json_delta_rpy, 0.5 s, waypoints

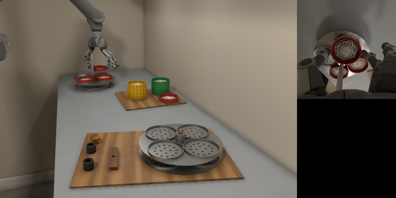R 604 420 108, 0 0 -100, 85 -53 0, 92, tips 0 -60 176, 30 108 169, 0 55 178, -30 108 169. Base. Camera 278 -1125 434, 37 87 -33, 92 -39 -1

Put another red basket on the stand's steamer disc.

{"arm": {"position": {"x": 0.2, "y": -1.6, "z": -20.5}, "rotation": {"roll": 0.1, "pitch": 0.0, "yaw": -0.1}, "grip": 0.51, "thumb": {"thumb_x": 0.0, "thumb_y": 4.2, "thumb_z": 0.1}, "index": {"index_x": 0.0, "index_y": -0.3, "index_z": 0.2}, "middle": {"middle_x": 0.0, "middle_y": -5.4, "middle_z": 0.0}, "ring": {"ring_x": 0.0, "ring_y": 0.1, "ring_z": -0.1}}}
